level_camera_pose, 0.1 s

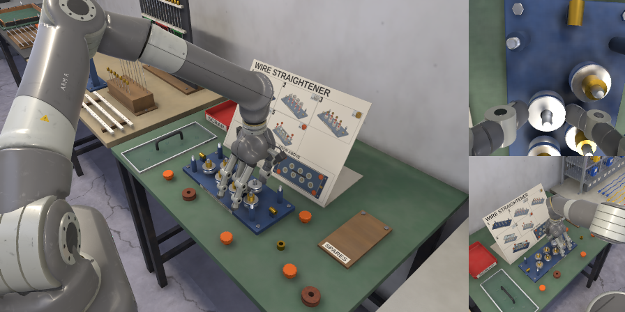R 31 669 771, 0 100 0, -78 0 -63, 33, tips 0 -30 175, 30 94 176, 0 27 178, -30 95 176. Base. Camera 725, -2 60 80, 100 4 0
R508667443500600500422500437033t500500500i500500500m500500500r500500500 B500500500

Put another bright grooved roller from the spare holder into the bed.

R508669443500600500422500437018t500512496i500501500m500482494
